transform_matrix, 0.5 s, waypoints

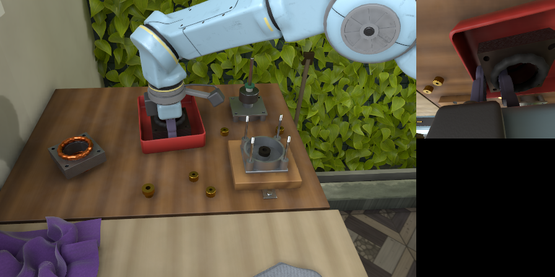R 655 -334 31, -3 0 -100, 13 -99 0, 16. Camera 618 214 463, -5 -77 -63, -100 6 1
matrix: 0.990 0.134 -0.035 0.655 0.134 -0.991 0.000 -0.334 -0.034 -0.005 -0.999 0.031; gripper: 0.016

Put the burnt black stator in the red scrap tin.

matrix: 0.991 0.126 -0.034 0.654 0.126 -0.992 0.000 -0.331 -0.034 -0.004 -0.999 0.031; gripper: 0.026
